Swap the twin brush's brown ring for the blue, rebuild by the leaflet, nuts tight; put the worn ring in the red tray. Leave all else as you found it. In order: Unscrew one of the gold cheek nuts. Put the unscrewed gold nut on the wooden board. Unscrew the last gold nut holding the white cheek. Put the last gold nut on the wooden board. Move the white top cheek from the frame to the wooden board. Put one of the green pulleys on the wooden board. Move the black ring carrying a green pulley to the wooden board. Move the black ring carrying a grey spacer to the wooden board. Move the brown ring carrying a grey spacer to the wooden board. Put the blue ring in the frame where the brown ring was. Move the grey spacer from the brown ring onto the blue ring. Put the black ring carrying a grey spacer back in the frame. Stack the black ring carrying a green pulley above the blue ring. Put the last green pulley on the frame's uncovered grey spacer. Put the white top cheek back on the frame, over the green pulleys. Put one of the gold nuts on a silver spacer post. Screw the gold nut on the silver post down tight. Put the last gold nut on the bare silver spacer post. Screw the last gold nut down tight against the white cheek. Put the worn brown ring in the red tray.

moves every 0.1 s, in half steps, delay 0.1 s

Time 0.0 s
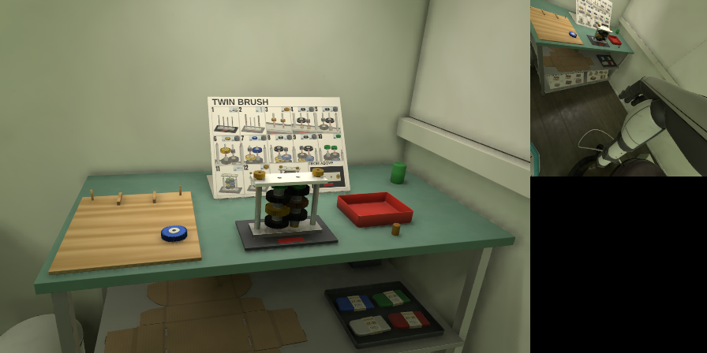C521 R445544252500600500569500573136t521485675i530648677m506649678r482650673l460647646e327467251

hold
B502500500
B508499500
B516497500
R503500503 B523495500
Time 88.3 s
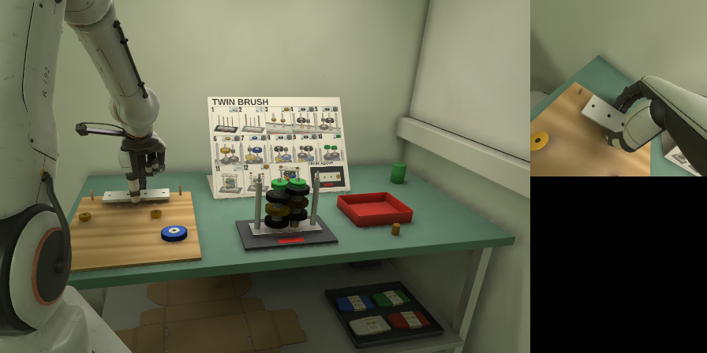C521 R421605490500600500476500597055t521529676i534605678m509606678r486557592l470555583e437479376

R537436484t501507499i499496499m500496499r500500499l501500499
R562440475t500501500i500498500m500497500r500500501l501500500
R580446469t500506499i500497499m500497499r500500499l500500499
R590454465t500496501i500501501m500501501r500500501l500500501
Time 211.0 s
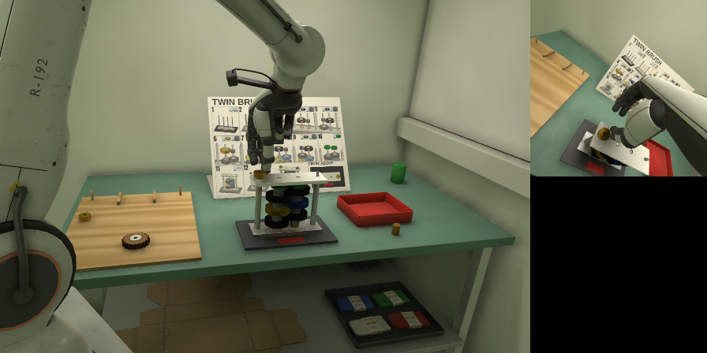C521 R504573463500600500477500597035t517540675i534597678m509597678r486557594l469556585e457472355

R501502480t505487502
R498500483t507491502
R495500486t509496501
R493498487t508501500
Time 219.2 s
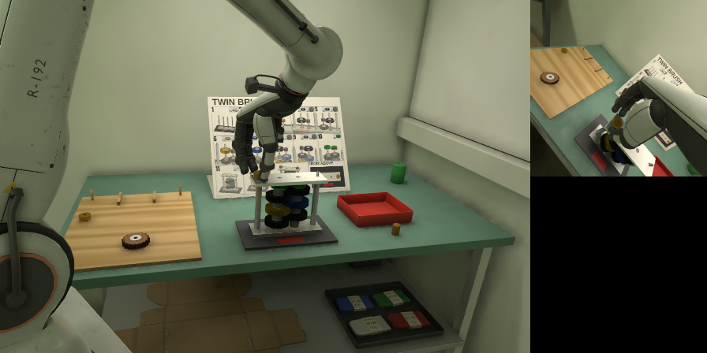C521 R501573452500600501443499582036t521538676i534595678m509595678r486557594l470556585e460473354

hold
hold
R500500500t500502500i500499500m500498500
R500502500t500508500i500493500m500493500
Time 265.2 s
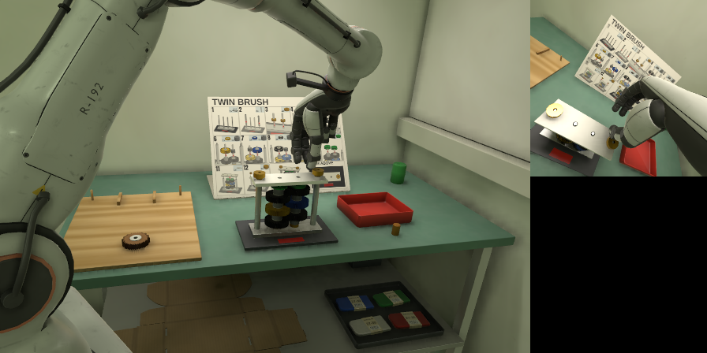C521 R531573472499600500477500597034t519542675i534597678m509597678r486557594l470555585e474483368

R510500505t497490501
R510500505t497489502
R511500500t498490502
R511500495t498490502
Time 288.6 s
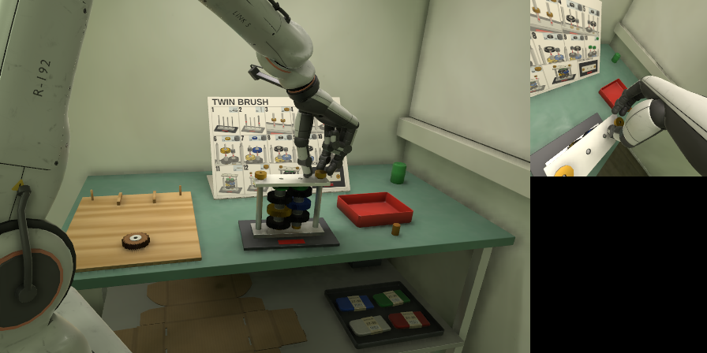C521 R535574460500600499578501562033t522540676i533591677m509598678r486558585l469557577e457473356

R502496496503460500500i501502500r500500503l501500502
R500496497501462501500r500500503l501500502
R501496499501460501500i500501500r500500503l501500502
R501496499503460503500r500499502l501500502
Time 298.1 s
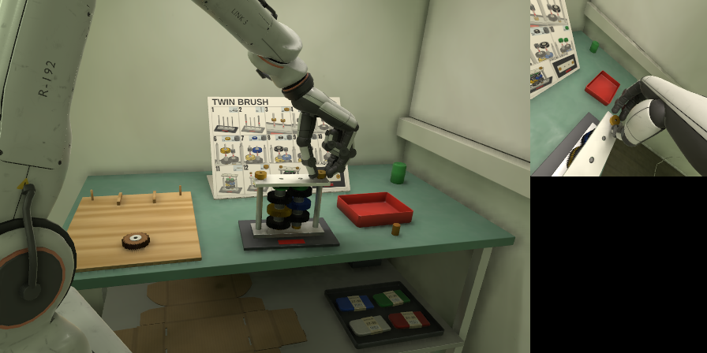C521 R537573458500600499593500538022t515545676i533593678m508584675r486561580l469560572e456474359

R500498497503454500500t506491501i500501500m502514503r500497509l501497508
R502496496503458500500t503497501m501505502r500499507l500499505
R502496496501460501500t500501501m500499501r500500505
R502498496501460501500r500500503l500500502
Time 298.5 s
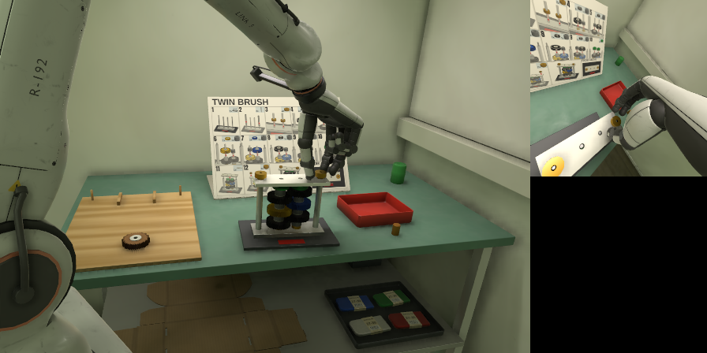C521 R537573458501600499573500569039t522536676i534595678m510598678r486558589l469556580e457472355

R502498496501462501500r500500503l501500502
R502498496503462500500l501500502
R502498496503462500500r500499502l501500502
R500498497503472503500r500499502l500500502
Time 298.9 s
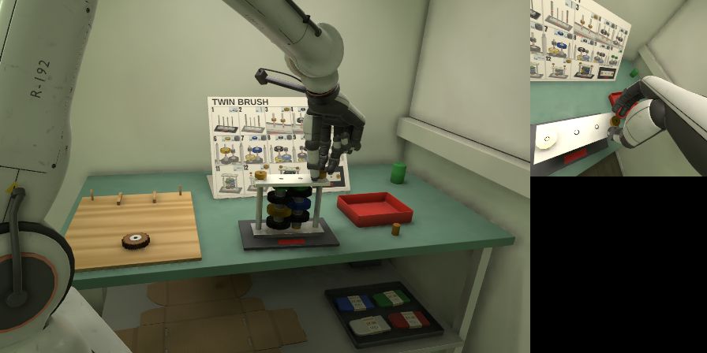C521 R537573458501600500550500587036t521538677i534595678m509595678r486558592l470556582e459473354

hold
Rl500499501
hold
Rt500501500m500499500
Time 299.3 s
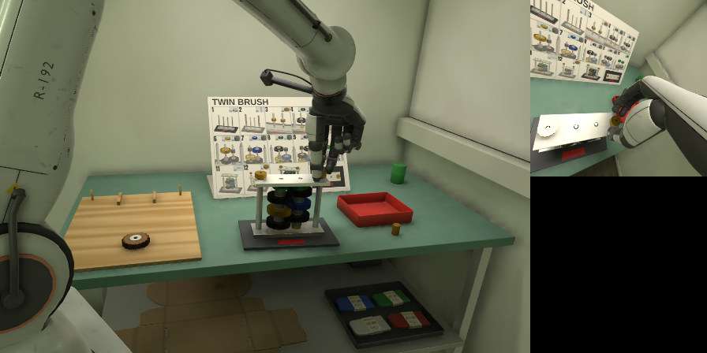C521 R537573458500600500542500591036t521537677i534595678m509595678r486557594l469555584e461473355

Rt500507500i500494500m500493500
Rt500512500i500489500m500488500
R499500496t500512500i500489500m500489500
Rt500504499i500500499m500500499r500500499
Rt501513495i499499498m499498497r500501496l501501497
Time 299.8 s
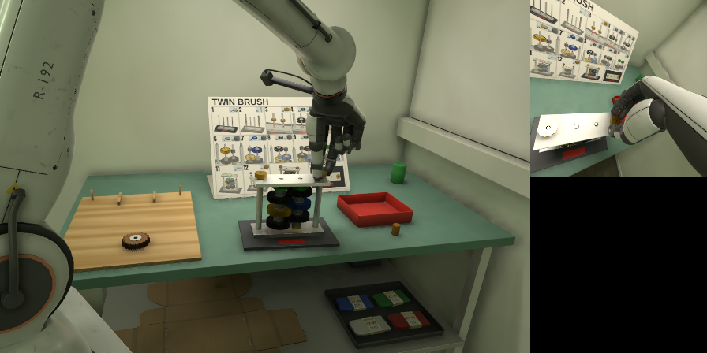C521 R537573458500600501542500591020t521544677i534586678m509586678r486557594l469555584e461473354

Rt502524490i498493496m499492494r500500496l501501496
R500498500t503527490i498489497m499489495r500500496
R501496501500512500500t503527490i498488496m499488495r500500496l501501496
R501496501500528500500r500500496
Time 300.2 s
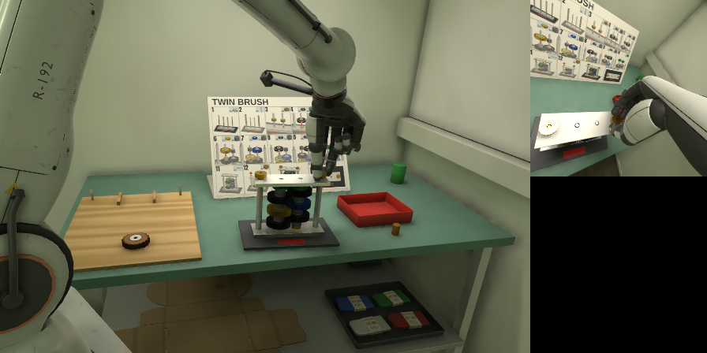C521 R537574457499600500542500591017t522547675i533586676m509586676r486557590l470556581e461473354

R499496501500536497500m500489496r500501496l501501497
R499496501500540497500i498490497r500501496l500501497
R500496500499540499500r500501496l500501497
R500496500499540499500
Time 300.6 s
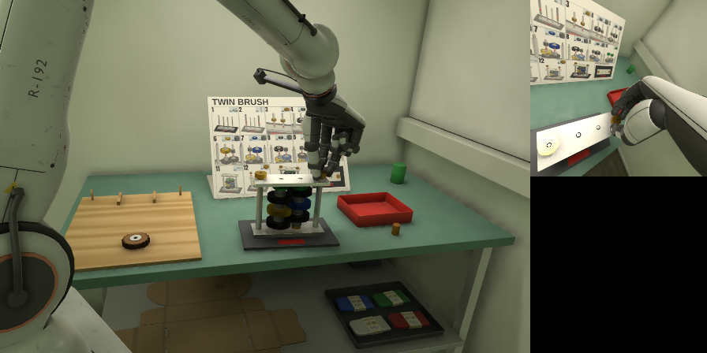C521 R537574458500600501563500578016t518548675i533584676m509586676r486558585l470557577e458472354

R500496500500538497500t509526491m499488495r499501497l500501497
R501496501500526497500
hold
Rt512526491i498490496r500502498l500501499
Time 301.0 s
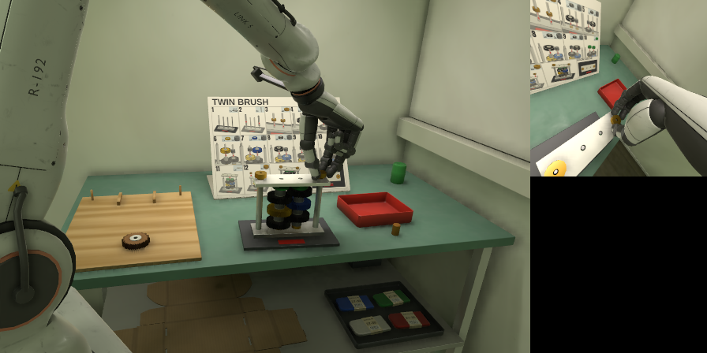C521 R537574458500600501580500560016t515548675i533584677m508586676r486558581l469559573e456472355

hold
R500496500500502500500
R500496500500514500500t513527491r499502499
R500496500500530500500
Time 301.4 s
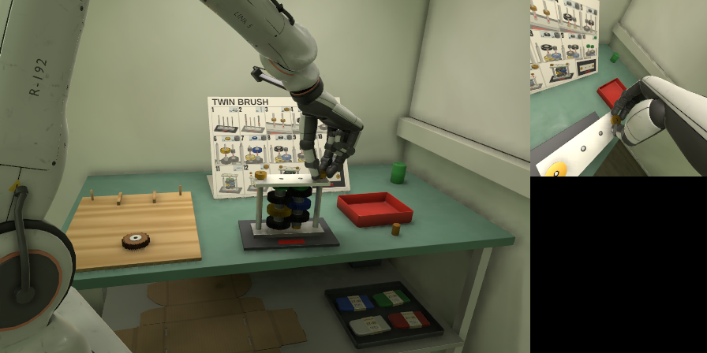C521 R537574458500600500581500558015t515548675i533585676m508585676r486560580l469560572e456472355

R499496501500536500500
R500496503500536500500t515526491i497487496m500490496
R498494504501524499500
hold
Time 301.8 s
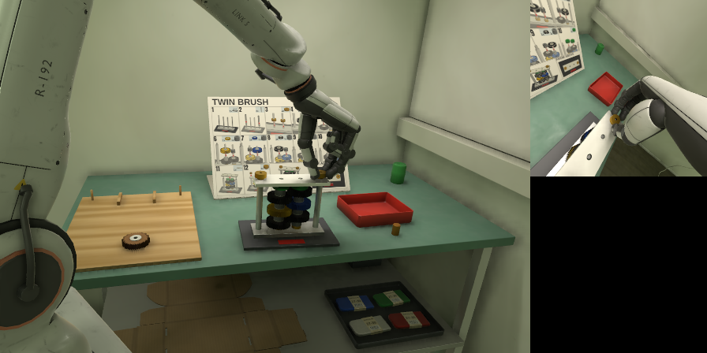C521 R537574457500600501593500537015t515548675i533586677m508583676r485561579l469560572e456473358

R498496504499502499500
hold
hold
R498496504500526500500
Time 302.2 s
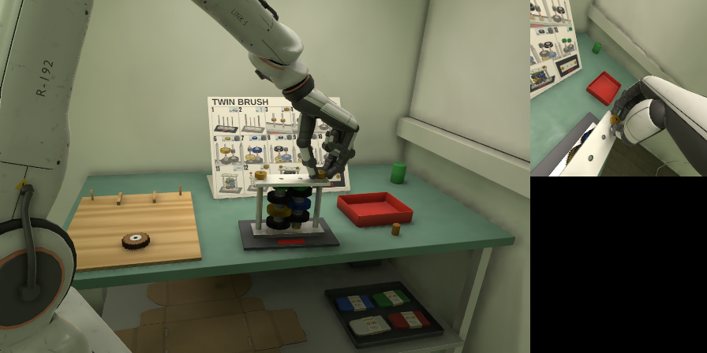C521 R537574457500600500594500535015t518548675i533586677m508584676r485561579l469560572e456473358

R498496504500548500500t514527491i497486495
R498496504501536499500
hold
Rt504526490i498487495
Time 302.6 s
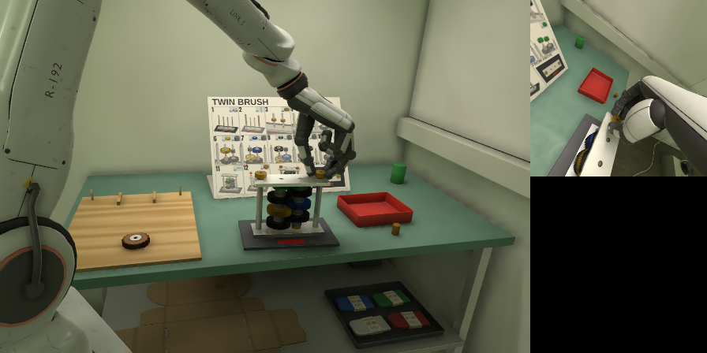C521 R537574458501600501599499514014t529549676i533585677m508585677r485561579l469560572e457475362

R500496500t499524491
Rt499518494i498490497m500492497
R500494500500502500500t500506498i499497499m500497499
R500494500500504500500t501500500i500501500m500501500
Rt501499500i500502500m500501500
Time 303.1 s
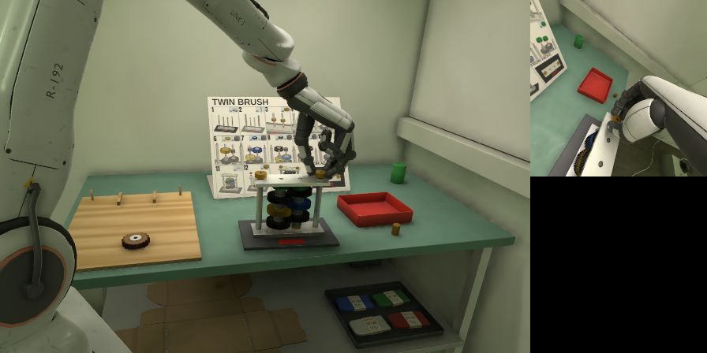C521 R537574458501600500599500513015t529549676i533585677m508586677r485561579l469560572e457475363

R499496499500498500500t501499500i500502500m500502500
R499498496500470500500t500498500i500503500m500502500
R500498494500440500500t498493500i500506500m500505500r500499502l500499502
R500496494501436501500t495492500i500506501m501507500l500500504
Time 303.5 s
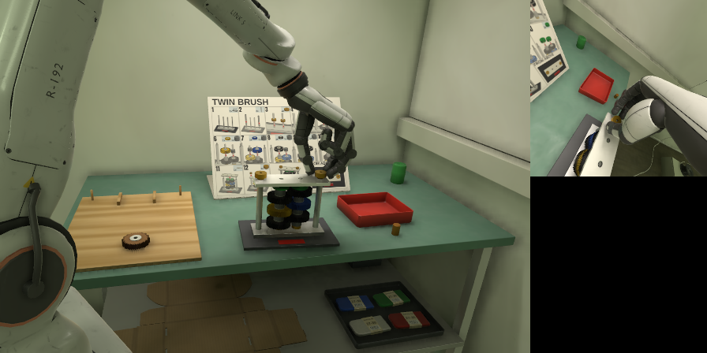C521 R537574458500600499598500521020t529547676i533587677m508589677r485561579l469560572e457474362

R502496496503448500500t494494500i500505501m501505500r500497508l500498505
R502498496503454500500i501503501r500498505l502497508
R500496494503456500500t497498500r500498509l501498505
R502496496503458500500r500499507
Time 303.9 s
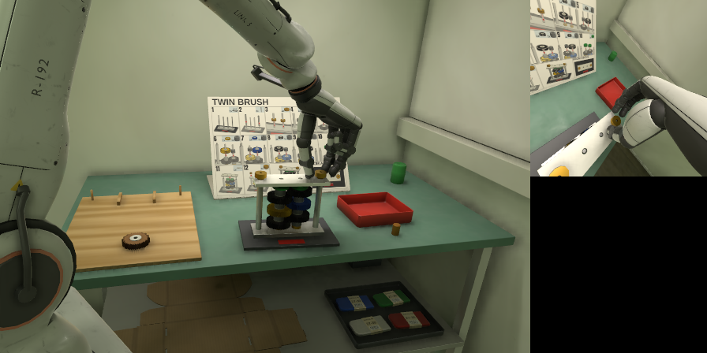C521 R537574458500600499580500559034t524539676i533594678m509595677r486558586l469557578e457472356

R502498496501462501500i500501500r500499506l500500502
R500498497501464501500t499500501
R500498497501462501500l501500502
R502498496501460501500t499500500l501500502
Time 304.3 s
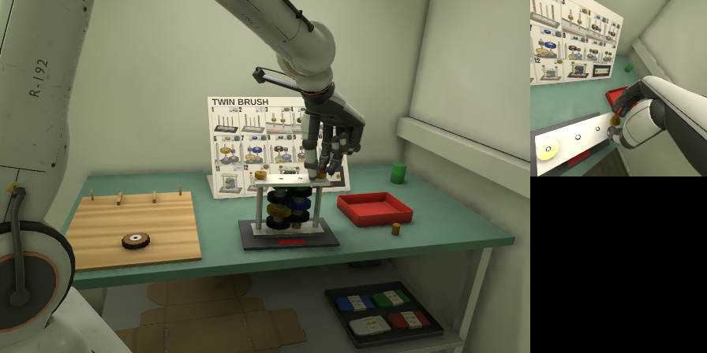C521 R537573458501600499559500581036t522538676i534595678m509595677r486557593l469557582e459472354

R500498497503458503500l501499501
R500498497503456503500l501499501
R501498499503460500500
R501498499503476500500
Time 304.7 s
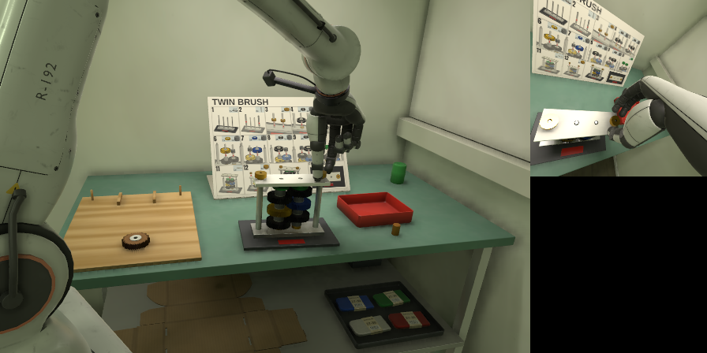C521 R537573458500600500531500595036t521538676i534595678m509595677r486557594l470556584e463474355

R500498497
hold
hold
R499498499
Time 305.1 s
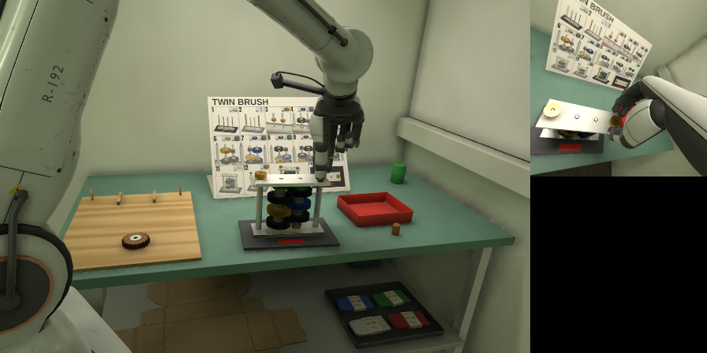C521 R537573458500600501521499598036t521538676i534595678m509595677r486557594l470556584e465475356

hold
Rt500505500i500494500m500495500
R500500497t500511500i500488500m500489500
Rt500511500i500488500m500489500
Rt500505500i500494500m500496500
R499500499t500501499
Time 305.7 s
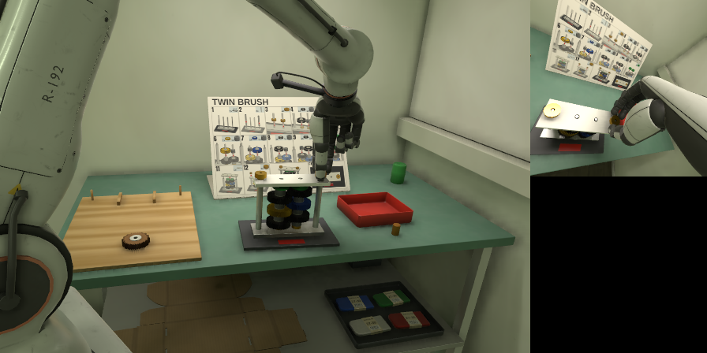C521 R537573458500600501521499598020t521544677i534585678m509586678r486557594l470556584e465475356

R499500499t501513496i499494498m500496498r500500498l500500499
Rt502524492i498488496m500490496r500500496l500500496
R499498499500512500500t502519495i498491497m500493497r500500496l501501496
R499498499499532501500t502520494i498491496m500493497r500500496l501501496
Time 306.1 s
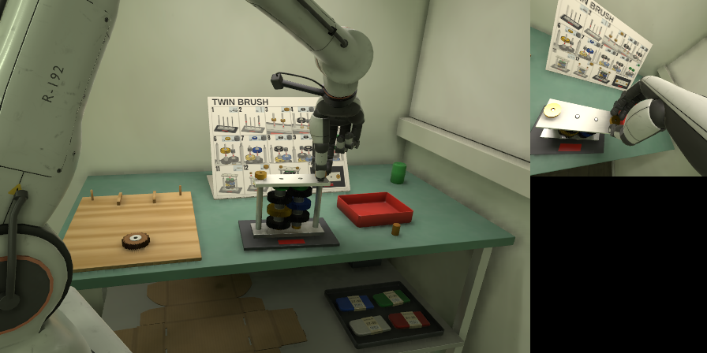C521 R537574458500600501521499598018t521545676i534584678m509584677r486557592l470556583e465475356

R499498499500544500500t503524492i497488495m499491496r500500496l501501497
R499498499500544500500t505527491i497487495m499489495r500501496l501501497
R497498500501540499500t507530489i497486495m499488494r500501496l500501497
R499496499500540497500t509529490r500501496l500501497
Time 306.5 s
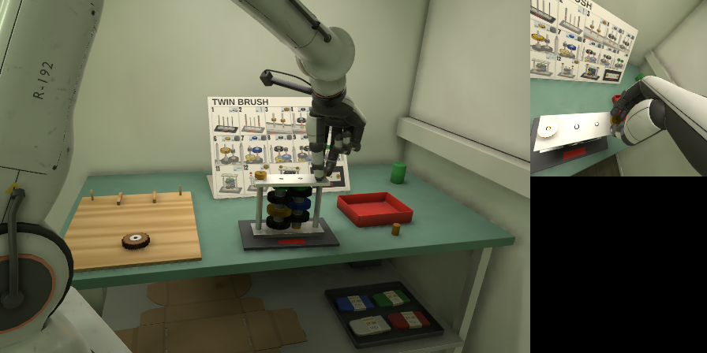C521 R537574458499600500547500588016t517546676i534583677m508585677r486557587l470557578e461473354

R499496499499540499500t511529490r500501496l500501497
R500496500499540499500t513528490m500486494r500501496l500501497
R500496500499540499500
R501496499500534497500r499502498l500501498
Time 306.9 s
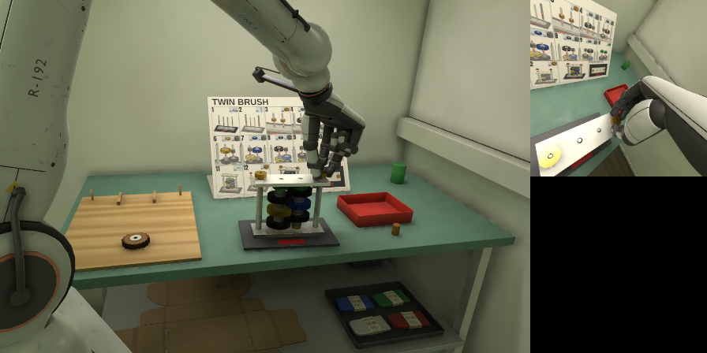C521 R537574458499600501570500571015t515547675i534582677m508585677r486558582l469559574e457472354

R501496499500520497500t514529490
hold
Rt515529490r500502499
hold
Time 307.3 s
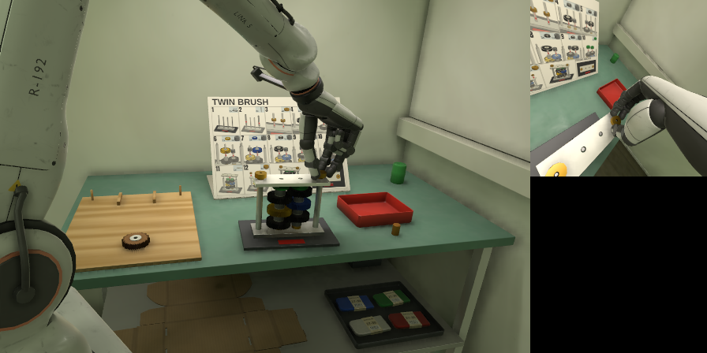C521 R537574458501600501581499559015t515547676i534582677m509585677r486560580l469560572e456472355

Rt510518495i498493497m499491496r500501500
R501498499t502503500i500499500m500498500r500499500
Rt500499500i500501500m500501500
R500500497t500499500i500501500m500502500
Rt501499500i500502500m500503500
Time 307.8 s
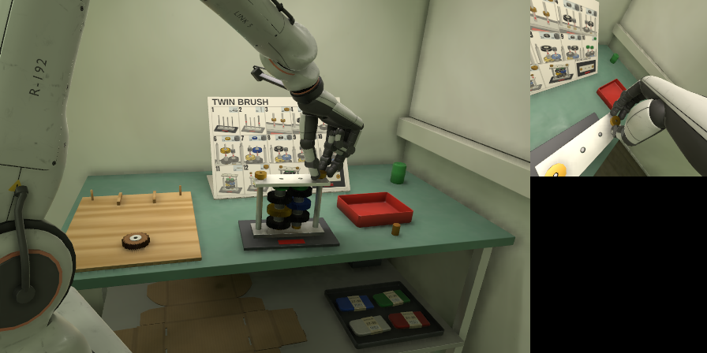C521 R537574458501600501581499559019t514544676i535583677m509586678r486560580l469560572e456472355

Rt501499500i500503500m500503500
Rt503493500i500510500m500507500r500499502l501498503
R499498499t505490500i499512500m500508500r500499505l500498505
Rt507489500m500507500r500499505l501497508
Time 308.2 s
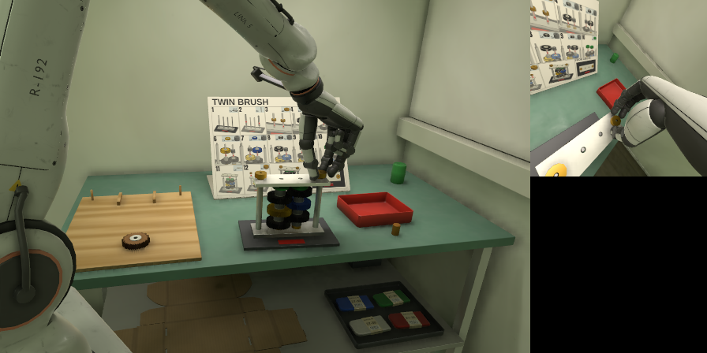C521 R537574458501600501581499559029t516541676i534590677m509592677r486559581l469558573e456472355

Rt505495500r500498509l501498507
Rt502500500l500500504
Rt500503500r500499506l500500502
R500490497t499497500i500506500m500506500l500500502
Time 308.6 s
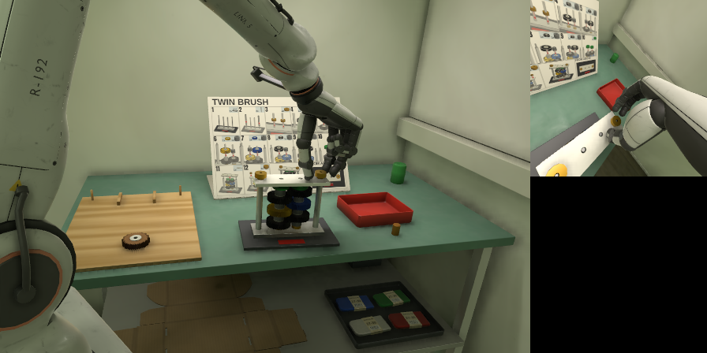C521 R537574458501600500581499559042t522534676i534597677m509597678r486557590l469557581e456472355

R500472497t499490500i500512500m500512500r500500503l501499503
R493452496500494500500t500484500i500516500m500516500
R479438492500480500500
R458440487500468500500
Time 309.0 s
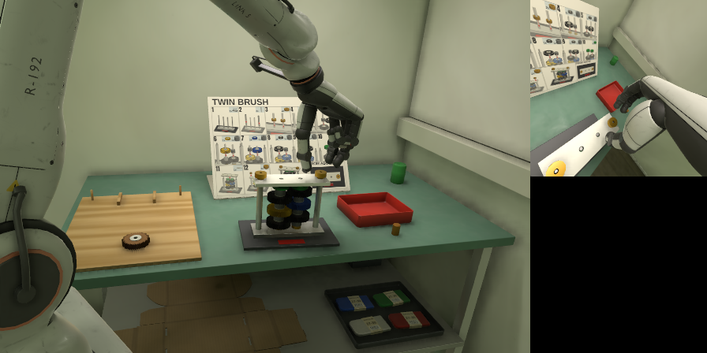C521 R536567458501600500579499562067t521523676i534610678m509611678r486557594l470556584e455472354

R434460482500464500500
R414484479500464503500
R407500477500464503500
R407510477500464503500
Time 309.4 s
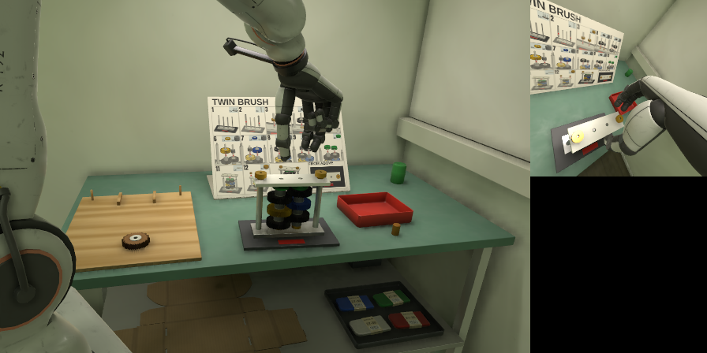C521 R521560454501600501560499580074t522518676i534614677m509614678r486557594l470556584e448468344

R407518477500464503500
R407522477500464503500
R409526476500464503500
R407528477498464504500
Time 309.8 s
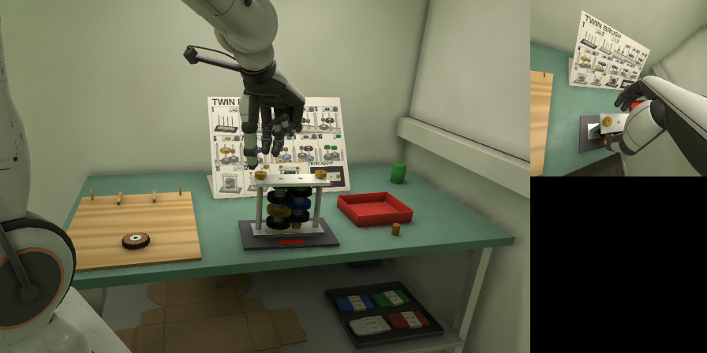C521 R501564450502600501536499593074t522518676i534614677m509614678r486557594l470556584e441467334

R409530479498464504500
R410532477500464503500
R413532477500466503500
R412534479498466504500
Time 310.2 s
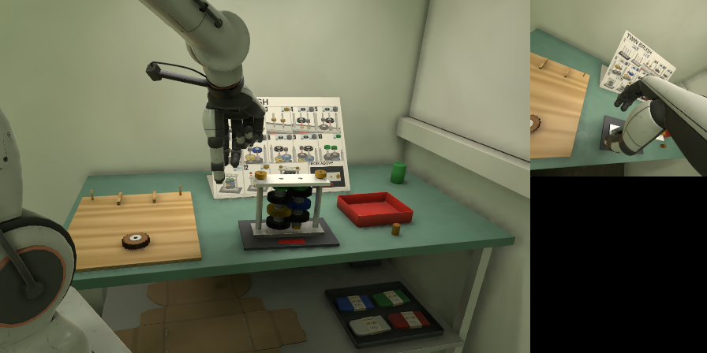C521 R482571445502600501510499600074t522518676i534614677m509614678r486557594l470556584e437467328

R412536479498464504500
R413538477498462504500
R416538477501464504500
R413542477500464503500
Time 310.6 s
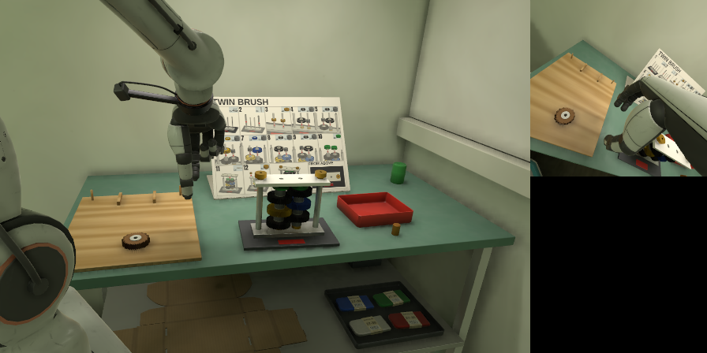C521 R463578441501600500483500598074t522518676i534614677m509614678r486557594l470556584e436467324

R414544479500464503500
R419550480498464504500
R427560481498464504500
R440566482500464503500
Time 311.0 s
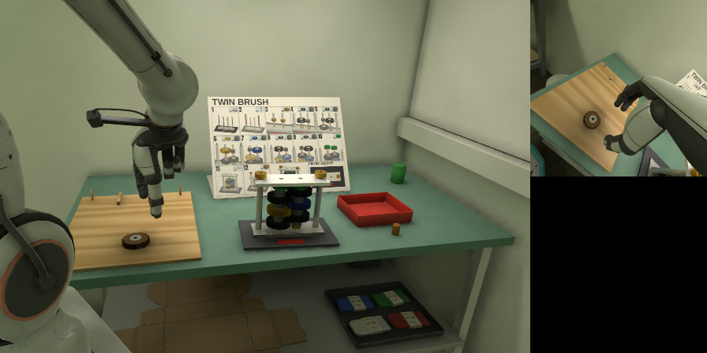C521 R445588437501600500457500590074t522518676i534614677m509614678r486557594l470556584e437467326

R459568489501464504500
R479558492501470504500
R494534497500484503500
R500508497
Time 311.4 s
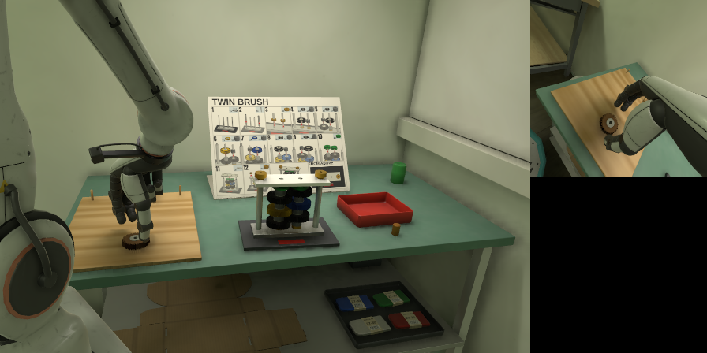C521 R437602435500600500437500577074t522518676i534614677m509614678r486557594l470556584e441467338

hold
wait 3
R501500499
hold
R501500499
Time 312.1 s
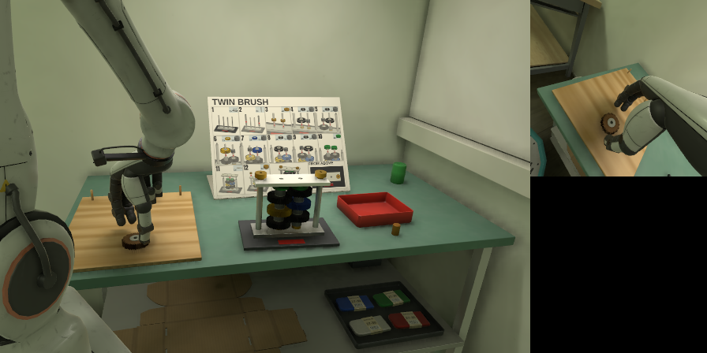C521 R437602435500600500437500577074t522518676i534614677m509614678r486557594l470556584e441467340

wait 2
R502512496t500503500i500499500m500499500
R500524494t500502500m499500500
R500524494t500510500i500496501m500496500r500500498l501500499
R500516497t500502500i500498500m500498500r499500500l501500501
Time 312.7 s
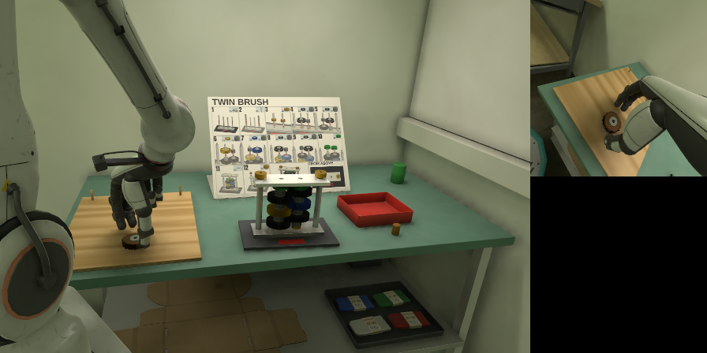C521 R437605434500600500437500577072t522520676i534613677m509614678r486557594l470556584e442468342

R501508499t500505500i500497500m500497500l501500500
Rt501515498i499491499m500492499r500501497l500500498
Rt500502500i500499500m500498500r501500500l500499500
Rt499496501r500500501l500500501
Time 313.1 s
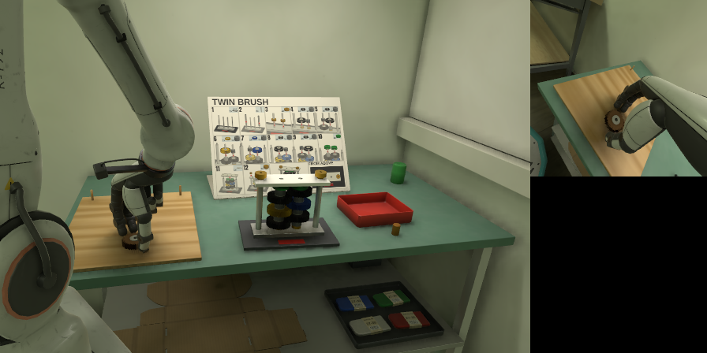C521 R437607434500600500437500577060t522528676i533608678m509609677r486557593l470556584e443468344

Rt499490502m500503501
Rt500497501m500494501
R501500499m500488500
Rt500508499i500498500m500498499r500500499l501500499
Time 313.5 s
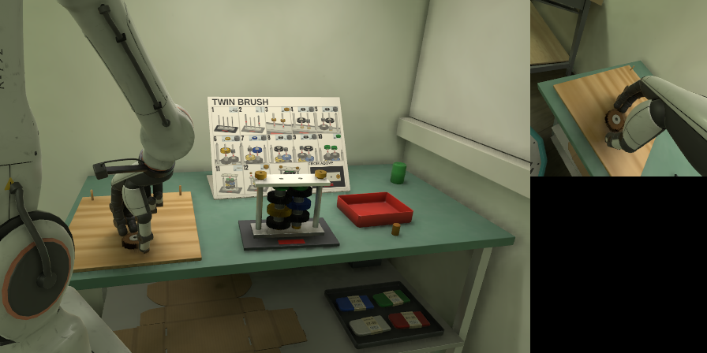C521 R437607434500600500437500577064t521524677i533609678m509608678r486557594l470555585e443468344

R500500500t500504499i500499500m500499499r501500500l501500500
R499500499t500501499i500493500m500499500
Rt500498500i500489500m500501500
Rt500505500i500499500m500499500r499500499l500500499
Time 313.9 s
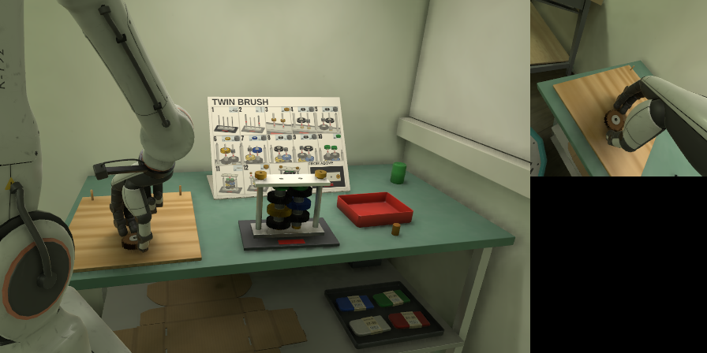C521 R437608434500600500437500577055t521528676i533607678m509603678r486557594l470555584e443468344

R501496499t501511499i500501500m500498499r499500496l500500497
R501492499t501516498i499501500m500495499l501500496
R504472499t501511498i499496499m500494498r500500496l501501496
R508436500500502500500t500511498i499493499m500491498r500500496l501501496
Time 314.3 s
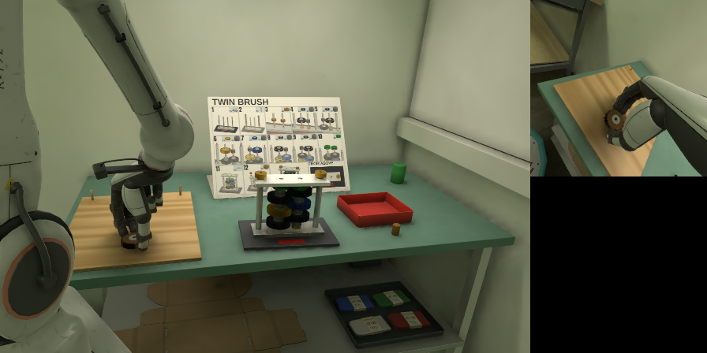C521 R437607434500600500437500577051t522532676i534605678m509603678r486557591l470556582e443468343

R518410505500506500500i500492499r500500496
R535402511500510500500r500501496l500501497
R553410519499516501500t500512498i500494499r500501496l500501497
R570420525497520500500
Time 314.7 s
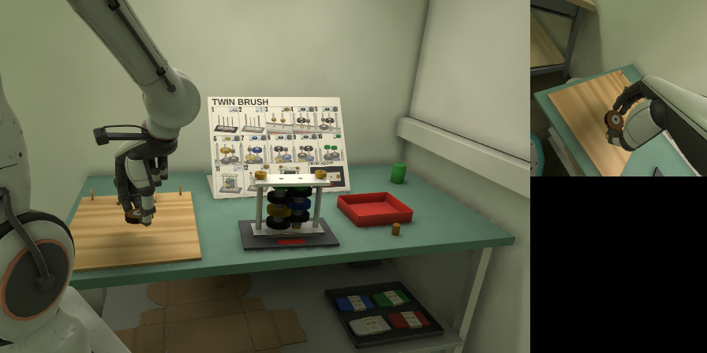C521 R441590436500600501440499580050t522531676i534603678m509602678r486557586l470557578e439467331

R585432530497524500500t500513498i499495499r500501496l500501497
R594444533499526499500
R598458534499528499500
R599464536499528499500t501513498r499502498l500501498
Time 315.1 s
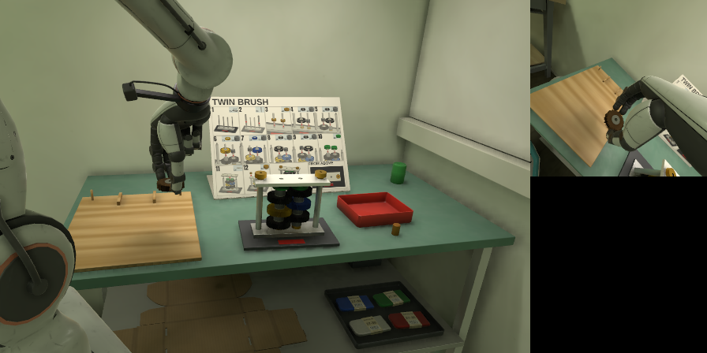C521 R459575442499600501455499589050t521531676i534603678m509602678r486558582l469558574e439467330

R603470537499530499500
R603474537501530499500
R606478537501530499500r500502499
R605482536500530497500
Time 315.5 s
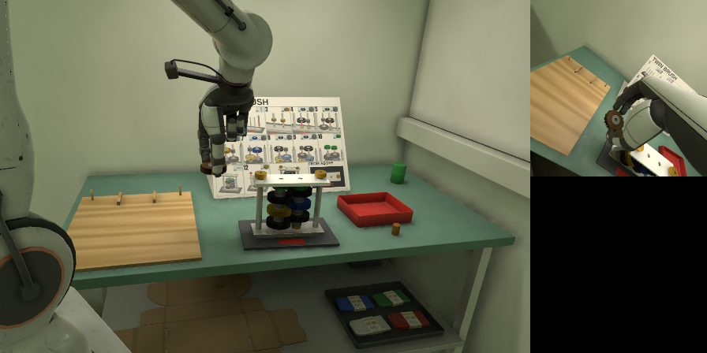C521 R481569451499600500475500597050t521531676i534603678m509602678r486560580l469559572e443467338

R606484537500530497500
R605486539502530496500
R606490537502532496500
R605492536502532496500
